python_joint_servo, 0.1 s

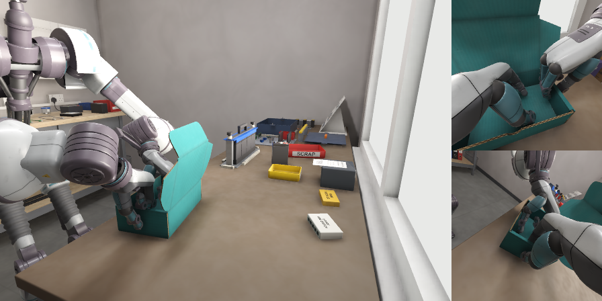R joints 81 33 -65 82 103 -74 -70, 707 -40 41, -2 12 -99, -30 95 12, 0, tips 24 50 152, 25 73 153, 9 56 77. L joints 52 35 -48 118 16 -72 85, 679 34 34, 15 -46 -87, -95 -31 0, 27, tips 22 -25 153, 22 -91 154, 9 -54 93. Torso joints 472. Base. Camera 1187 -388 364, -53 81 -26, 83 55 0
right.servo_j([1.421, 0.574, -1.126, 1.434, 1.798, -1.296, -1.227])
right.gripper.move(0.000)
right.move_thumb(0.024, 0.050, 0.152)
right.move_index(0.025, 0.073, 0.153)
right.move_middle(0.009, 0.056, 0.077)
left.servo_j([0.912, 0.613, -0.831, 2.058, 0.280, -1.256, 1.486])
left.gripper.move(0.027)
left.move_thumb(0.022, -0.025, 0.153)
left.move_index(0.022, -0.091, 0.154)
left.move_middle(0.009, -0.054, 0.093)
torso.move(0.472)
base.move(0.000, 0.000, 0.000)

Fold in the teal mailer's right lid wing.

right.servo_j([1.418, 0.565, -1.148, 1.407, 1.797, -1.288, -1.241])
right.move_thumb(0.024, 0.062, 0.147)
right.move_index(0.027, 0.062, 0.149)
right.move_middle(0.008, 0.056, 0.080)
left.servo_j([1.007, 0.652, -0.889, 2.065, 0.364, -1.367, 1.323])
left.gripper.move(0.019)
left.move_thumb(0.022, -0.032, 0.152)
left.move_index(0.022, -0.085, 0.154)
left.move_middle(0.009, -0.054, 0.091)
torso.move(0.470)
